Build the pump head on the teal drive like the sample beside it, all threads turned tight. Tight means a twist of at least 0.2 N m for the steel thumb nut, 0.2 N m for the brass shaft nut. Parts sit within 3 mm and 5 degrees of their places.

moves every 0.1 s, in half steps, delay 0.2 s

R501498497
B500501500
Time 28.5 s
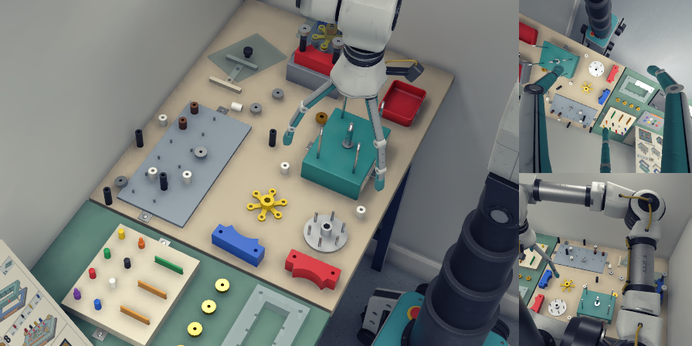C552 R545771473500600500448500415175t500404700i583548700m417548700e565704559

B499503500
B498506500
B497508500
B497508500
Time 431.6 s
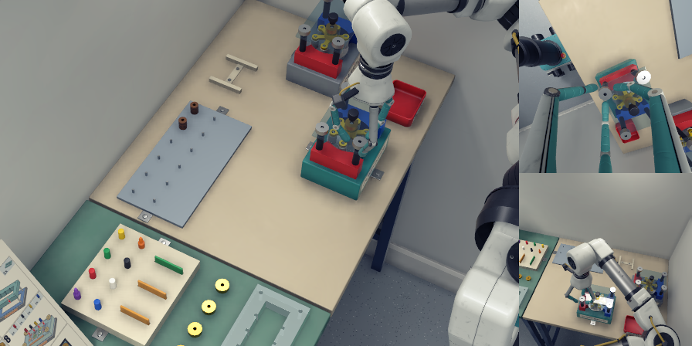C552 R560821515500600500475500597036t500475699i522512700m479512699e636768557

R500496496502422499500
R500496496500462500500
hold
R501498497
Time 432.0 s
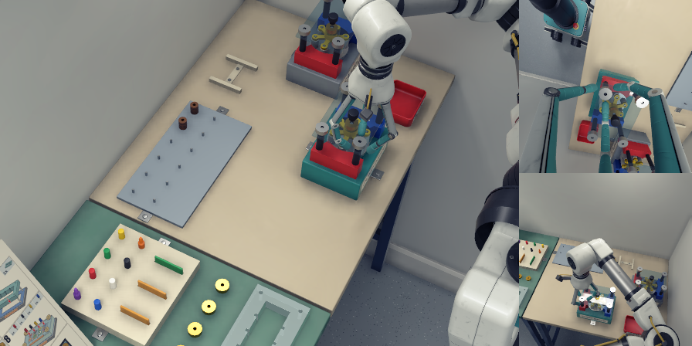C552 R560821515500600500424500565036t500475699i522512700m479512699e635769557

hold
hold
R501498497500506500500t500503500i497499500m502499500
R501498497500512500500t500505500i495498500m504498500
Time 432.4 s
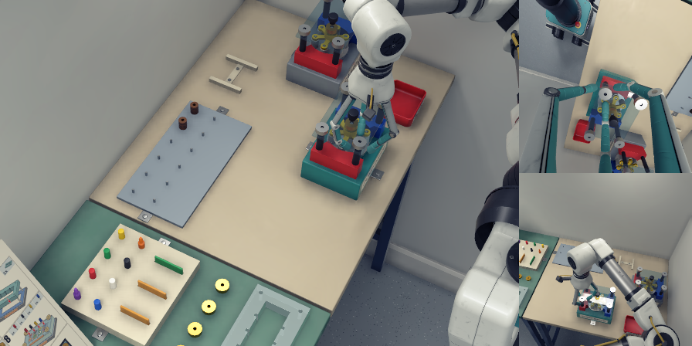C552 R560821515500600500422500563036t500475699i522512700m479512699e635769557

R501498497500522500500t500505500i495498500
R501498497502536499500t500505500i496497500m503498500
R500498496502568499500t500501500i500499500m499500500
R500498496500602500500t500505499i493496498m506497499
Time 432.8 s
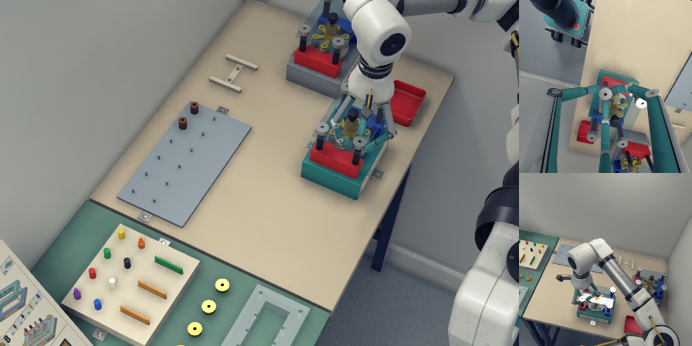C552 R560821515500600500427500568027t500480699i517510700m482510699e635769557

R500498496501626502500t500512496i484491494m515492495e512496501
R501498497501638502500t500517494i479489492m520489493
R501496497500642500500t500512496i483493494m514491495
R501498497500644500500e512494498
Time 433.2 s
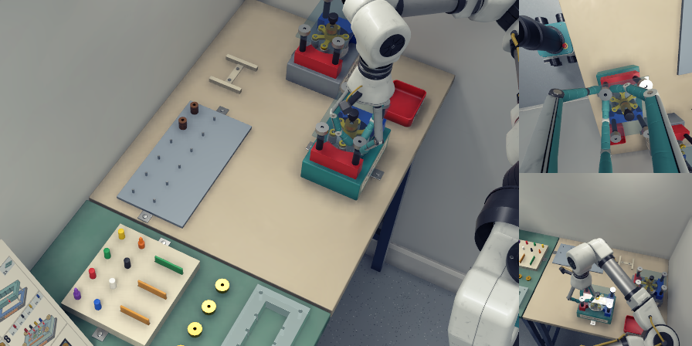C552 R560821515500600500474500597020t500483699i515507699m486509699e635769557

R501496497500646500500i483495494m512490495
R501496497500646500500
R503498496500644500500
R503498496500644500500i482494493m514489494e512494496
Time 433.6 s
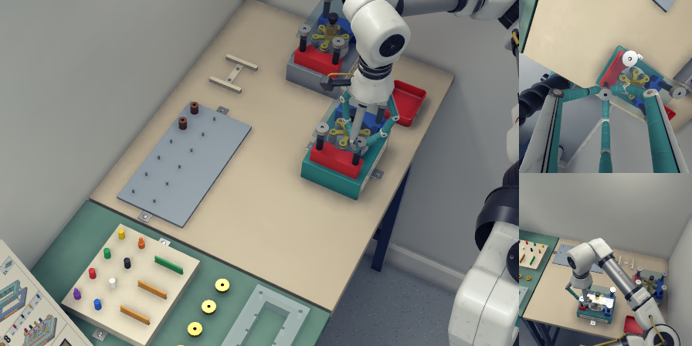C552 R560821515500600500552500586020t500484699i515507699m486509699e636767556

R503496496500644500500i483494494m513490494
R503496496500646500500t500512496i482494494m515489494
R503496496500646500500t500514495i479492492m517488492
R502496495502644499500t500516494i477491491m520487491e506494499
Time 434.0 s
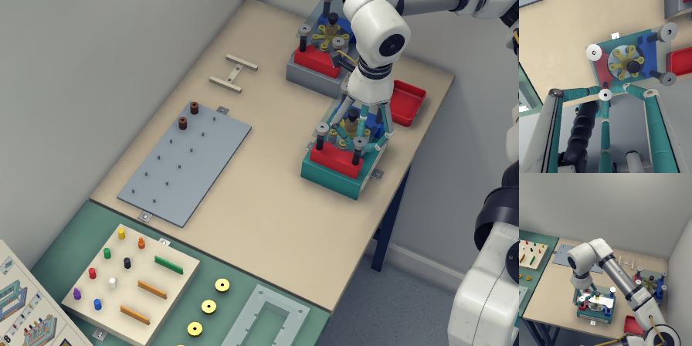C552 R560821515500600500598500522020t500484699i515507699m485509698e636766556

R500498496502644499500t500514495i480493492m517488492
R500496496502644499500t500516494i477492491m520487491
R500496496501644502500i476491490m521486490e510494497
R500496496501644502500m521486491
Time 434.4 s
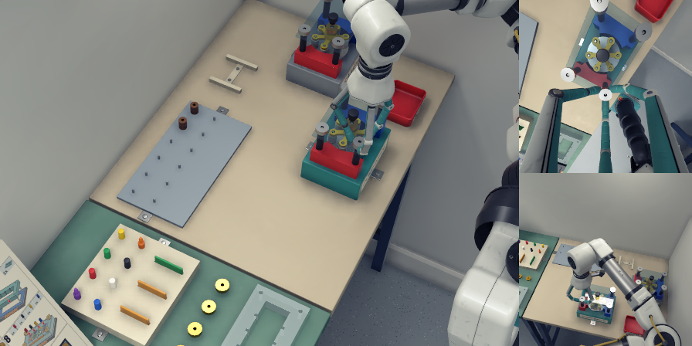C552 R560821515500600500588500453020t500484698i514507699m485508698e636765556

R500496496501646502500t500513496i480493493m517487493
R500496496500646500500t500511497i482494494m515489494e512490498
R500496496500646500500t500513496i479493493m517487493
R500496496500644500500t500515495i477492491m520486491
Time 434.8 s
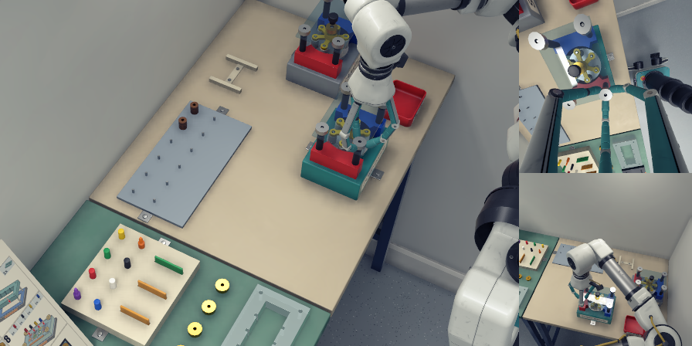C552 R561821515500600500517500401020t500484698i514507699m485508698e637764556

R498498496500644500500t500516494i476491490m521486490
R499498498500638500500t500511497i483495494m514490494
R499496498500600500500i482495494m515489494
R499496498500556500500t500513495i480493492m518488492
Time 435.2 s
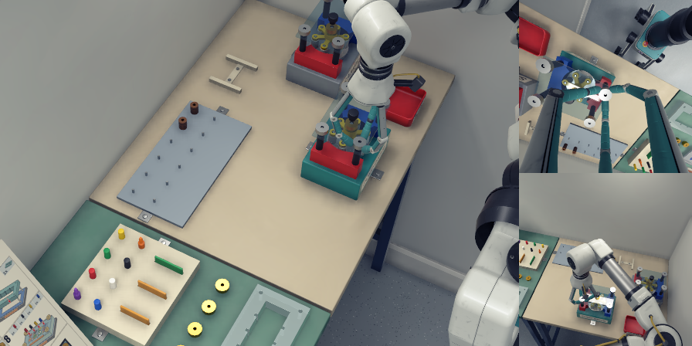C552 R561821515500600500441500420020t500484698i514507699m485508698e637762555

Rt500516495i477492491m521487491
Rt500517494i476491490m522486490
hold
hold
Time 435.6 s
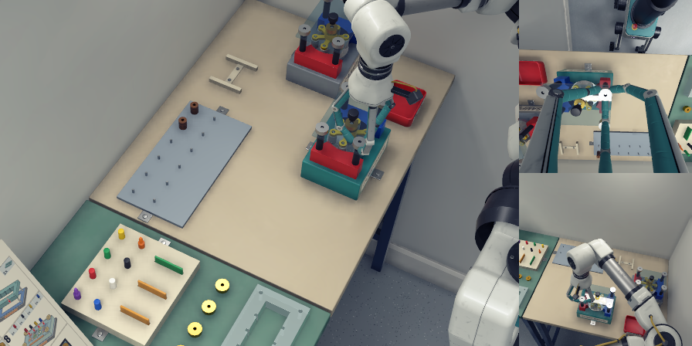C552 R561821515500600500417500444020t500484698i514507699m485508698e637762555

R499498498501494502500t500508498i488495496m511493496
R499496498501482502500t500500501i500500501m500500501
R499496498500444500500t500499500i501501500m499501500e509500500
R499498498502402499500t500499500i501501500m499501500
R499498498502372499500t500499499i501501499m499501499
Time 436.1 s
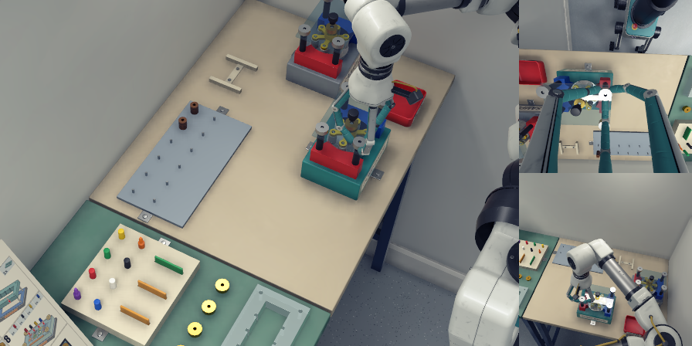C552 R561821515500600500419500442021t500483699i515508699m485508699e638762555

R501498497500358500500t500498499i502500499m498501499
R503498496500352500500t500495500i505503500m496503500e504512500
R503498496500352500500i506503500
R501498497500352500500t500497501i504502500m497502501
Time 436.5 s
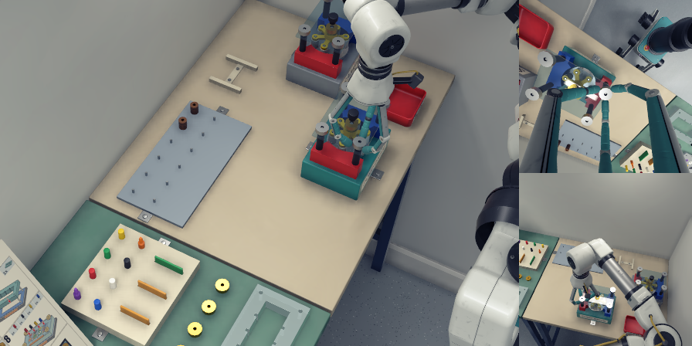C552 R560821515500600500467500406026t500481698i517510699m483509698e637762556

R500498496500352500500t500498501i501501501
R501498497500352500500e507506501
R501498497500350500500i499500500
R501496497500350500500
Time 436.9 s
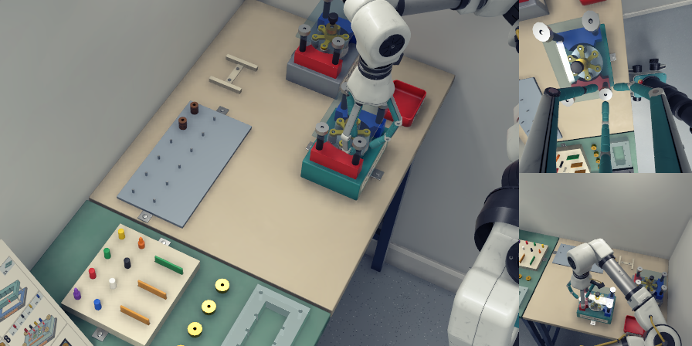C552 R560821515500600500547500412036t500476699i522512699m479512699e637764556

R501498497500350500500
R501498497501352502500
R500498496501352502500e504512500
R503498496500352500500
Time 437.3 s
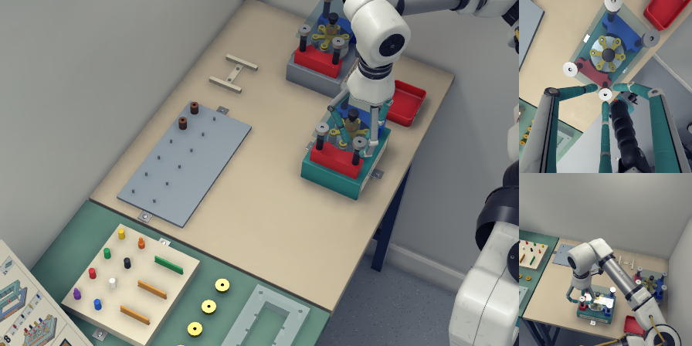C552 R561821515500600500597500476036t500475700i521512699m479512699e636765556

R501498497500352500500
R501498497500352500500e507510501
R501498497500352500500
R500496496500352500500
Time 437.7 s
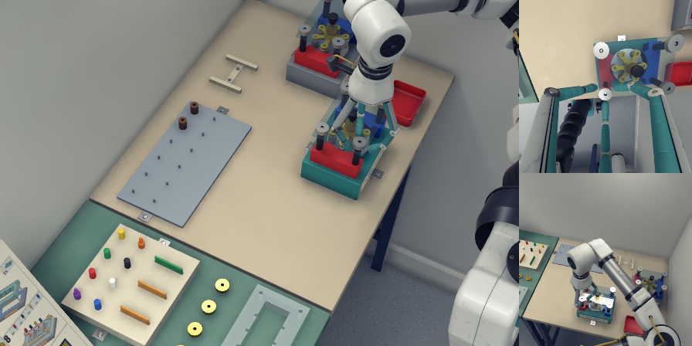C552 R561821515500600500583500555036t500475700i521512699m479512699e636767556

R500498496500350500500e504508503
R498498496500350500500
R501498497500350500500
R501496497500352500500
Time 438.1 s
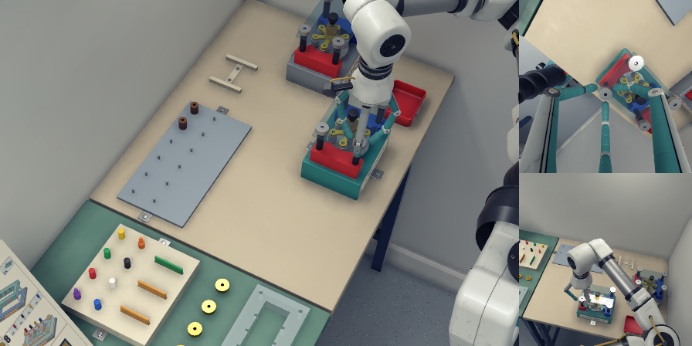C552 R560821515500600500515500599036t500475700i521512699m479512699e635768557

R501498497500360500500e510508502
R501498497500398500500
R501498497500442500500
hold
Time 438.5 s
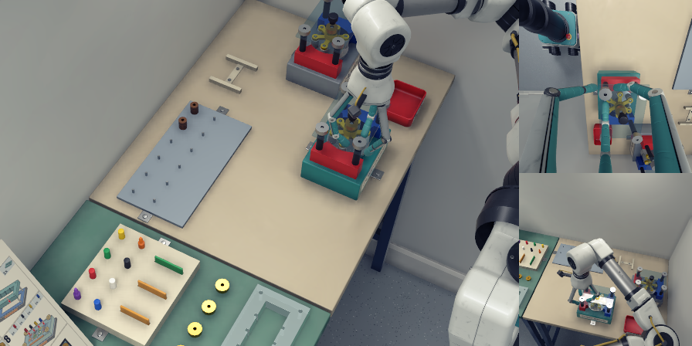C552 R560821515500600500438500578036t500475700i521512699m479512699e635769557

hold
hold
hold
R500498496500506500500t500506499i496498500m504498500
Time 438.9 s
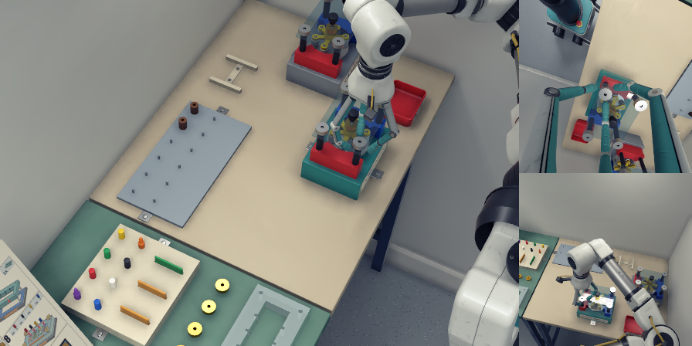C552 R560821515500600500420500560036t500475700i521512699m479512699e635769557

R500498496500512500500t500506499
R500498496500522500500t500505500i496498500
R501496497502536499500t500503500i496498500m503498500
R501496497502568499500i496498499m503498499
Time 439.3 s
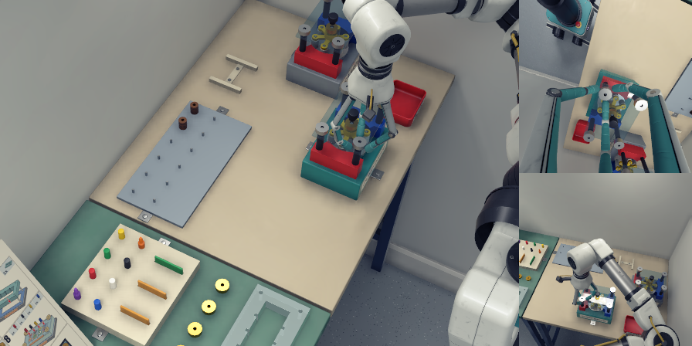C552 R560821515500600500422500563028t500480699i518510699m482510699e635769557

R501498497501602502500t500508497i490494496m510494496
R501498497501628502500t500514495i482490493m517490493e513496500
R503498496501640502500t500511496i485494495m514491495
R501496497500644500500i485495495
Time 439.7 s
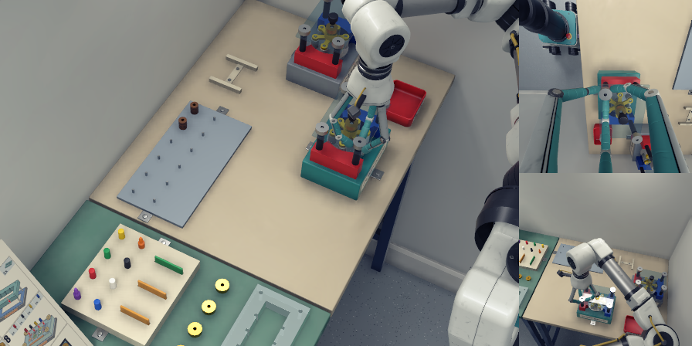C552 R560821515500600500453500588021t500483699i515507698m485509698e635769557

R501498497500646500500
R501498497500646500500i484496495m512490495
R501496497500646500500
R503496496500646500500
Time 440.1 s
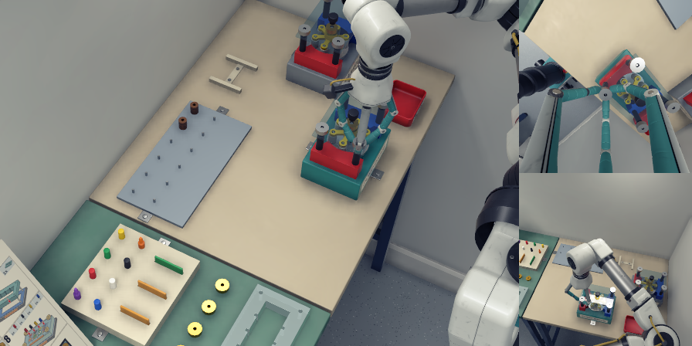C552 R560821515500600500521500598020t500483698i515507698m486509698e636768557

R503498496501646502500
R502498495501646502500
R502498495500644500500t500511497i483495495m514490495
R500496496500644500500t500513496i481494493m517489493
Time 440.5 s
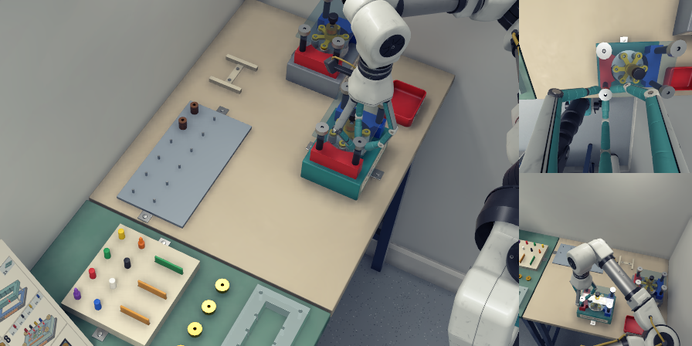C552 R560821515500600500591500542020t500483698i515508698m486508698e636768557

R500496496500646500500t500514495i478492492m519487492e515478494
R500498496500646500500t500515494i477492491m520486491
R502496495500646500500t500509497i484496495m513490495
R502498495500646500500t500510497i483496494m514490494e512488496
